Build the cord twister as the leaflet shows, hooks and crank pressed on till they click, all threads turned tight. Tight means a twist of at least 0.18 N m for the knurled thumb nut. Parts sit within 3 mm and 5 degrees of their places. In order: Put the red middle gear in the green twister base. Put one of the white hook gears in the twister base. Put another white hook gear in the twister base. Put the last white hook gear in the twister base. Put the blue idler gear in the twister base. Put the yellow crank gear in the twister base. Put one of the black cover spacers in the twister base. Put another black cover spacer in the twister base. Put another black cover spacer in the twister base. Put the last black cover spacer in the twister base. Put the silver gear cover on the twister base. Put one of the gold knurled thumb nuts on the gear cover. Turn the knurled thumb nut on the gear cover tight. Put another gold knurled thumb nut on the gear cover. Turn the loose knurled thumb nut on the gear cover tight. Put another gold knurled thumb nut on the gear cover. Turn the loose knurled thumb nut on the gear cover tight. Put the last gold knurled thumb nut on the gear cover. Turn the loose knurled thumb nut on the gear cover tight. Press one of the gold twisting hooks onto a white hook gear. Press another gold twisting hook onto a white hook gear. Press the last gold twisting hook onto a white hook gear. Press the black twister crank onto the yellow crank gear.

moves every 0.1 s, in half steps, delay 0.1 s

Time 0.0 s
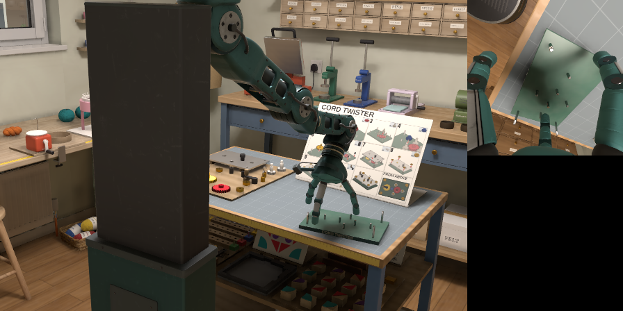C518 R564651602500600500551500586148t500416653i573542653m427542653e532569572

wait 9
R501498502
R509486509502500499500t500506500i495497500m505497500
R517474519503502497500t500512500i490494500m510494500
R524468524505508496500t500511500i490494500m510494500
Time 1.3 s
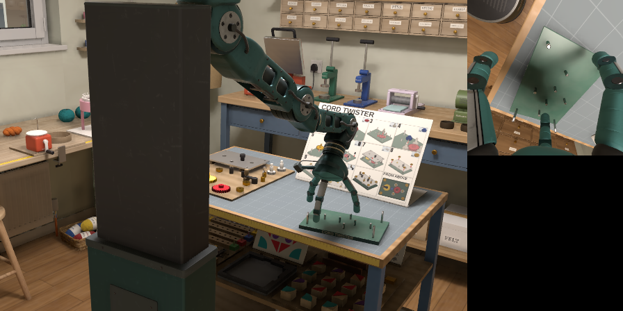C518 R566649604501600501551499586144t500419653i570540653m430540653e532568573

R526468528508518494500t500509500i491495500m509495500
R521474523508526494500t500506500i491495500m509495500
R515480519506532495500t500505500i491495500m509495500
R506482519505536498500t500505500i491495500m509495500
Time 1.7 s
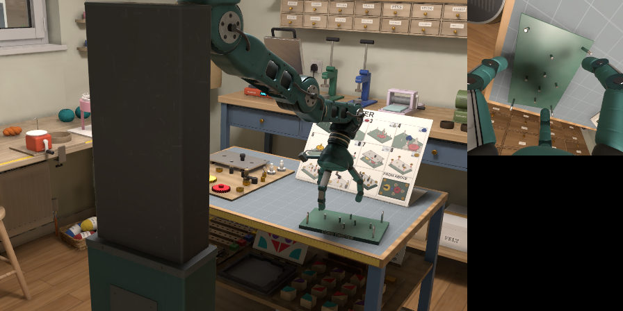C518 R571642610506600506566492575115t500432653i556532653m444532653e536561574

R500484520504536500500t500507500i491495500m509495500
R493488519503536501500t500508500i491495500m509495500
R488488517502536504500t500508500i490494500m510494500
R482492515499536507500t500508500i490494500m510494500
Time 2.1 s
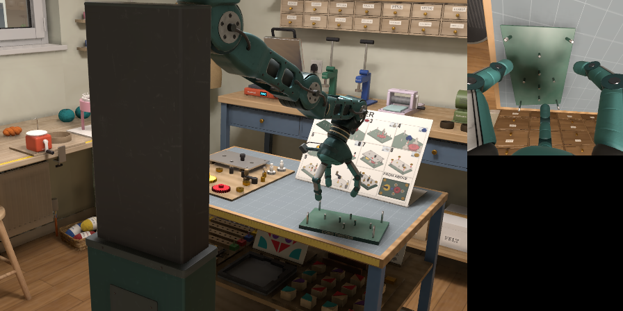C518 R569639614507600506584491553092t500441653i545526653m455526653e536561574

R483492512499536507500t500508500i490494500m510494500
R482492515498536505500t500508500i490494500m510494500
R482496515498534505500t500509500i489494500m511494500
R487498519503534501500t500512500i489494500m511494500
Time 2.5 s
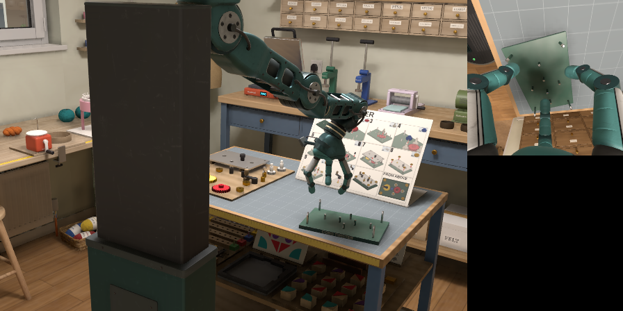C518 R565637617503600503596496529067t500451653i533519653m467519653e536560575

R489500520509534496500t500512500i489493500m511493500
R486502517511534495500t500513500i489493500m511493500
R479500512511534495500t500513499i494497499m506497499
R469498503512534497500t500513499i495497499m505497499
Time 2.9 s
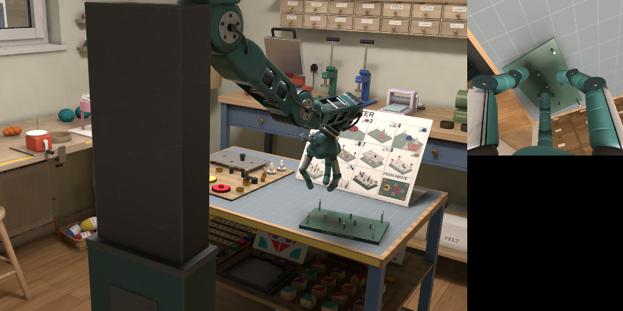C518 R563637620507599507600492505041t500465653i522513653m478513653e532570571

R457498493513534499500t500504499
R444496479513534501500t500509496i484491493m516491493
R431494470511534506500t500501500i499499500m501499500
R429494464502532510500t500502501
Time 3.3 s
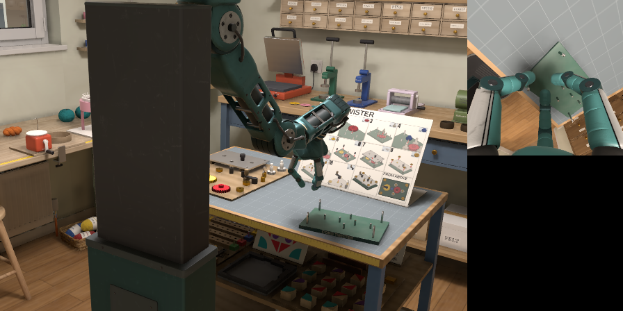C518 R550637617510598514597494476017t500477650i512507649m488507649e518590556

R433496463493532514500t500500502
R435500464487532515500t500503501
R440502464484530514500t500510496i487492493m513492493
R447502469487532510500t500522488i472484481m528484481
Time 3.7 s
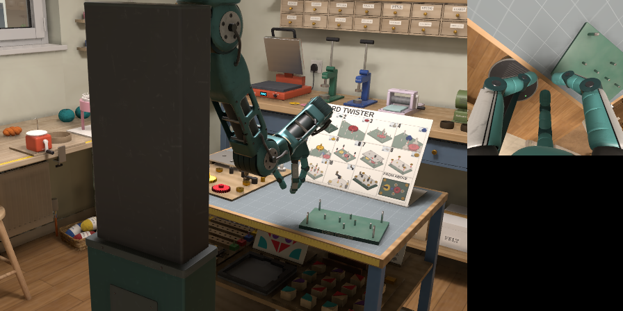C518 R536636608502600505589500454021t500480652i516509651m484509651e508597549

R453500478489534505500t500499501i503502501m497502501
R460500490495534502500
R467500500498536501500
R469500503500536500500
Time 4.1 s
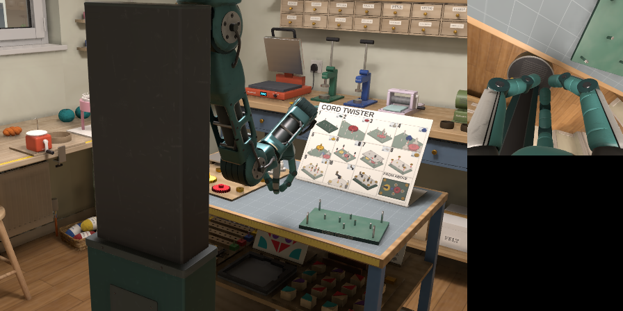C518 R527636605500600500576500434019t500481652i515509651m485509651e503600545

R469502503500536500500i502501501m498501501
R469502503500536500500
R469500503500536500500
R470498502502534499500
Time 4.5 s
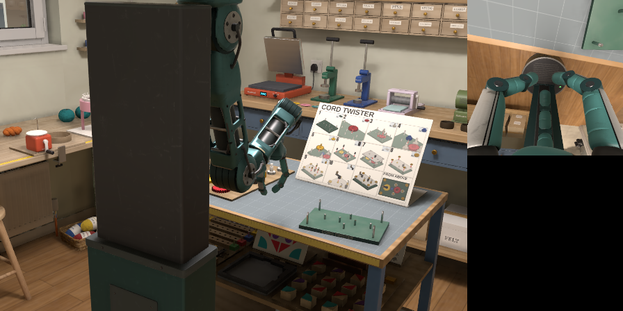C518 R520636606500600499554499416026t500479652i518511652m482511652e497602540

R474500501502530499500
R480500500500522500500
R487500501500514500500
R495500502500508500500
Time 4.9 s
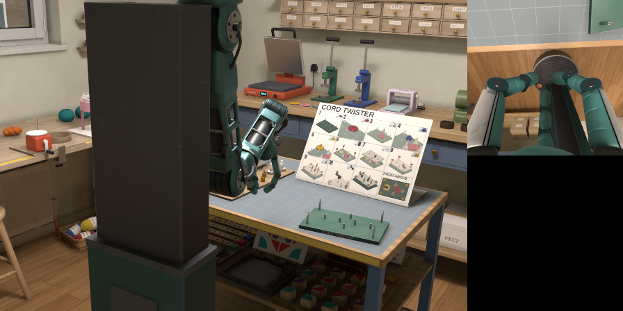C518 R515636606500600500537500407026t500479652i518511652m482511652e492603536

hold
hold
hold
B500500502
B500500510
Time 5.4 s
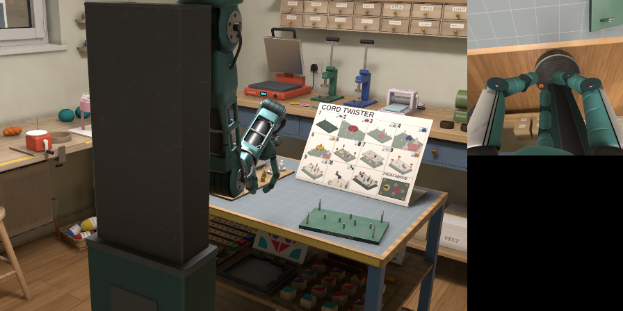C518 R514636606500600500534500406026t500479652i518511652m482511652e492604536

B500500521
R498500501 B500500532
B500500541
B500500550
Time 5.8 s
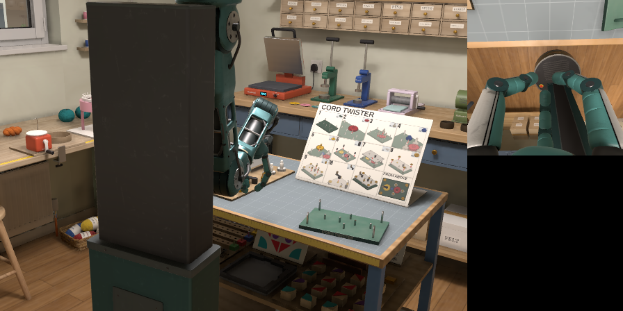C518 R505636609500600500543500410026t500479652i518511652m482511652e489604537

B500500558
B500500565
R498500500 B500500570
B500500575
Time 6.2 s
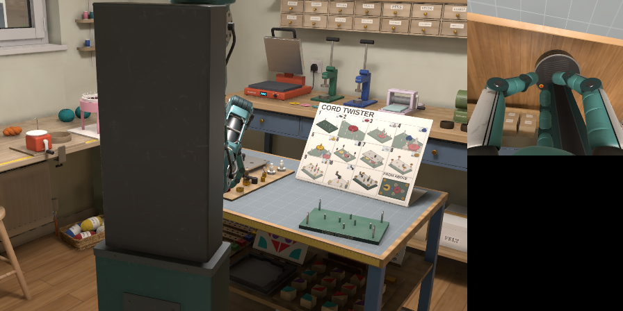C518 R484636613500600500559500420026t500479652i518511652m482511652e482604540

B500500577
B500500578
B500500578
B500500577
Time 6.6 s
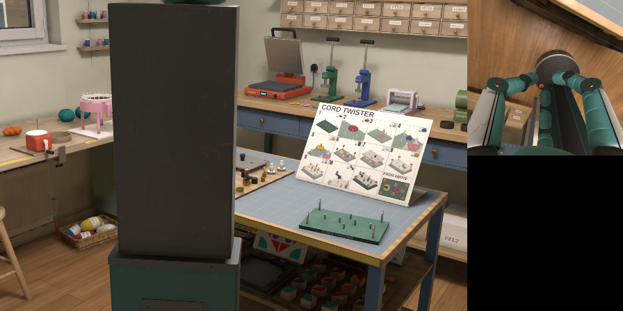C518 R457636613500600500577499436026t500479652i518511652m482511652e473604541

B500500574
B500500568
B500500562
B500500555
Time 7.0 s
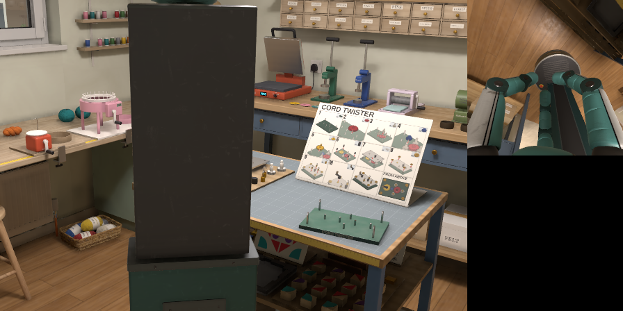C518 R434636607501600500589499454026t500479652i518511652m482511652e465604540

B500500547
B500500538
R502500501 B500500527
B500500517
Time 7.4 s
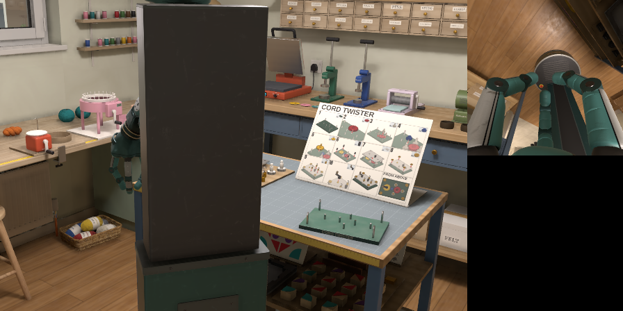C518 R422636601501600500594499465026t500479652i518511652m482511652e461604538

R504500502
B508500501
B521500499
R498502504 B534500499
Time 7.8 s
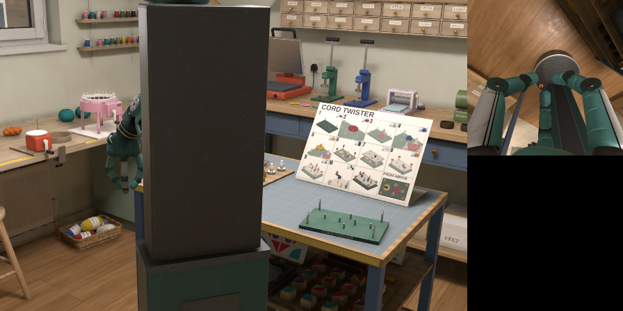C518 R421636603500600501594500466026t500479652i518511652m482511652e459604542

B546500499
B554500500
B559500500
B559500500
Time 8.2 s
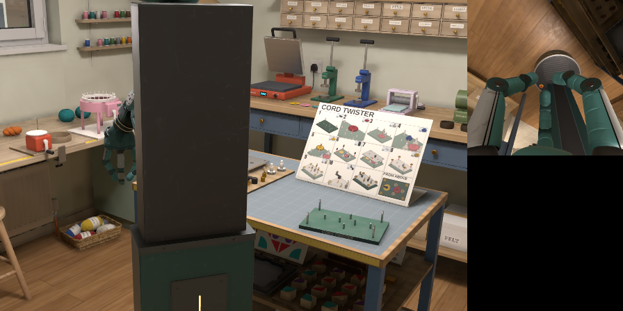C518 R414636623500600500594500466026t500479652i518511652m482511652e454604557

B556500500
B549500500
B539500500
B526500500
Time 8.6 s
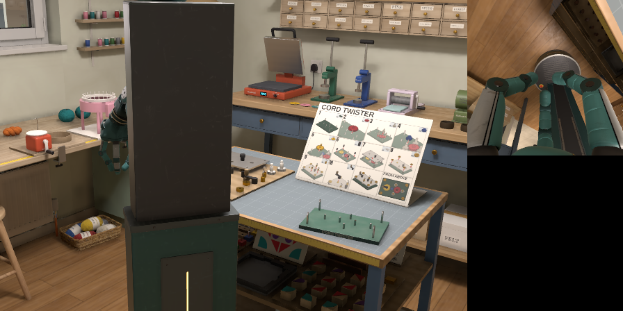C518 R405637647501600500594499466026t500479652i518511652m482511652e445604584

B511500500
B502500496
B501500486
B503500473
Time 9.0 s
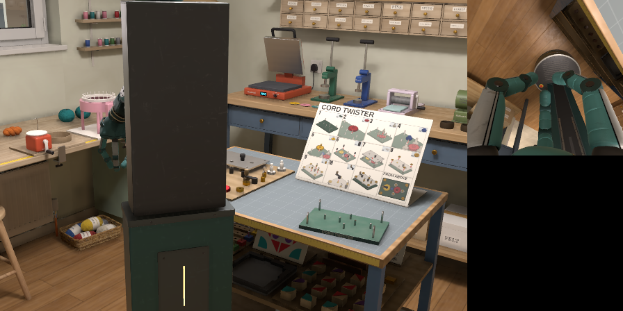C518 R405636650501600500594499465026t500479652i518511652m482511652e444604587

B504500462
R501504509 B506500452
B507500443
B508500435
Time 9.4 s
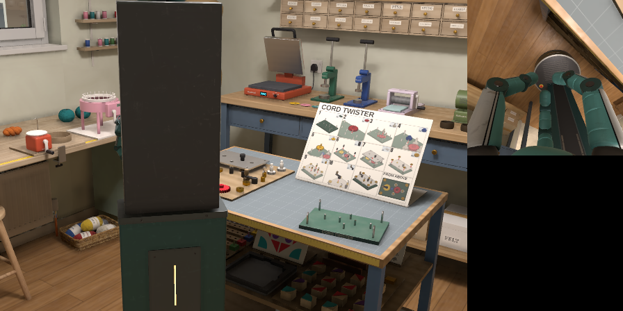C518 R420637659501600500587499451026t500479652i518511652m482511652e449604591

R503498497 B508499429
R502498499 B509499426
B509499424
B509499424
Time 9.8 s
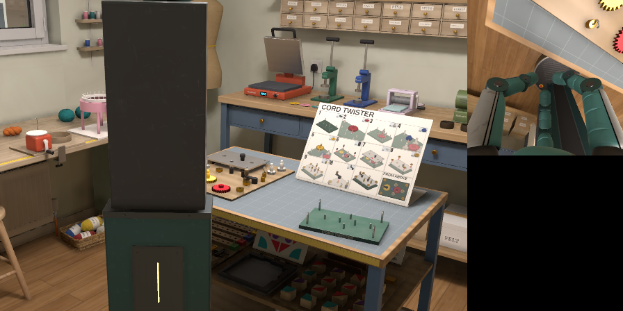C518 R444636668500600500574500433026t500479652i518511652m482511652e457604595

B509499425
B509499429
B508500435
B507500442
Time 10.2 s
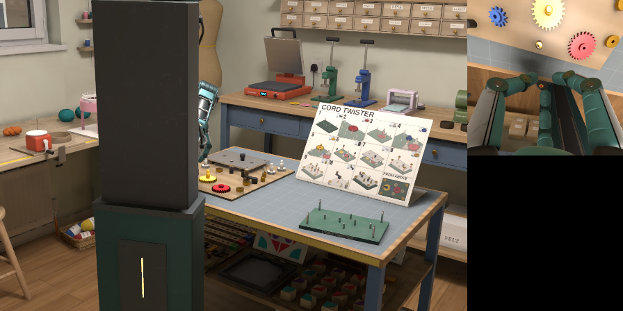C518 R469636672500600500558500419026t500479652i518511652m482511652e465604598

B506500450
R498500500 B505500460
B504500470
B502500482
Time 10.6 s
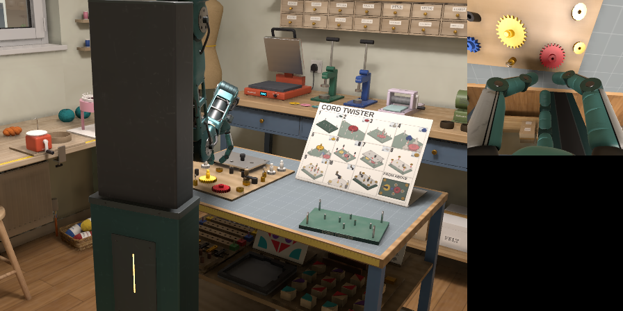C518 R484636672500600500547500412026t500479652i518511652m482511652e471604599

R498500499
hold
hold
hold
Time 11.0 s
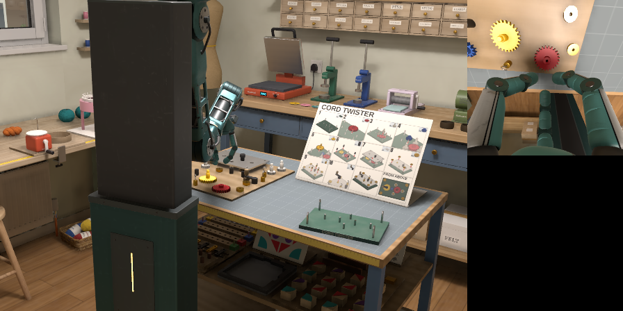C518 R485636671500600500546500411026t500479652i518511652m482511652e471604599

R501500502
hold
hold
hold
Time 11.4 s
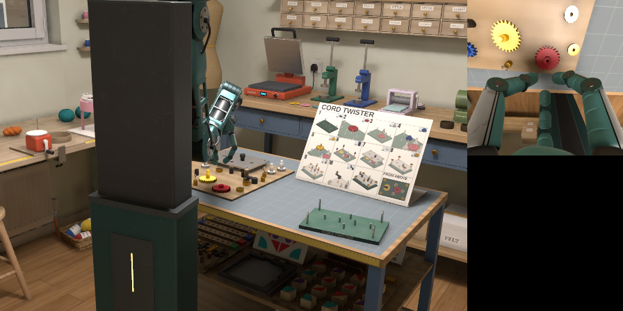C518 R485636671500600500546500411026t500479652i518511652m482511652e471604599

R504516501
R509536503
R512556505502498499500
R509568503
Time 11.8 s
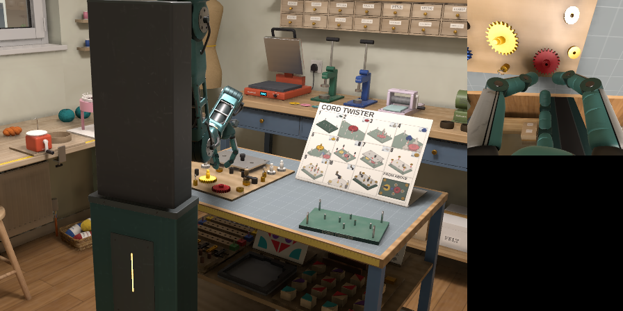C518 R486644672500600500547500412026t500479652i518511652m482511652e471604598

R506570500
R502562501
R500544500
R500526500
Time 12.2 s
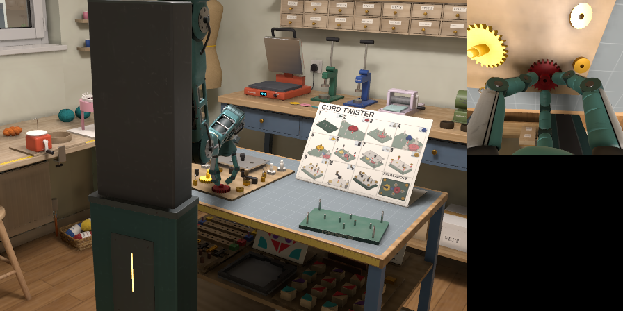C518 R487657672500600500547500412026t500479653i518511652m482511652e470604596

hold
R500502500
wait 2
Rt500505500i496498500m504498500
hold
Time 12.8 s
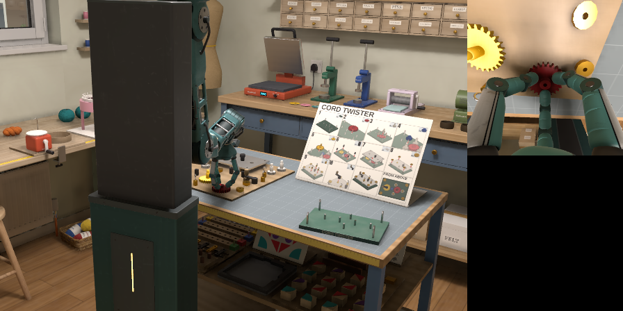C518 R487658672500600501547500412026t500479652i518511652m482510652e470604596

R499502498t500505500i496498500
Rt500505500i496498500m504498500
Rt500505500i496498500
Rt500505500i501500500m499500500
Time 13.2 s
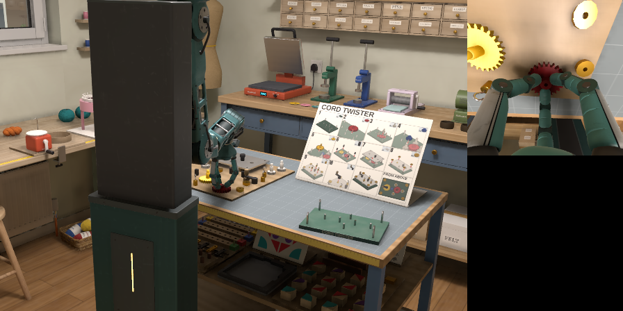C518 R487658672500600501547500412016t500486653i515508653m485508652e470604595

Rt500503498i495497497m505497497
Rt500509494i487492492m513492492
Rt500514492i478488487m521488487
Rt500515492i478488487m521488487
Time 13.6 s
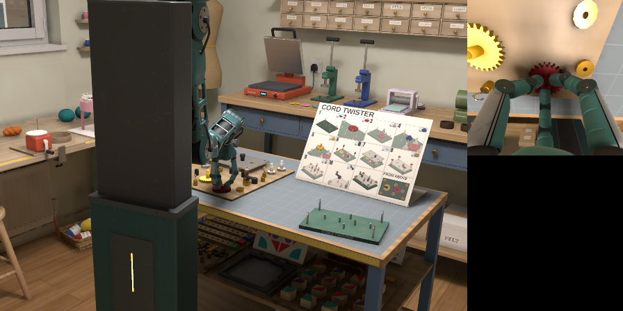C518 R487658672500600500547500412012t500488651i513508652m486508651e470604595

R500492500m521488487
R500474500
R504452499i480489488
R512432492500504500500i480489488
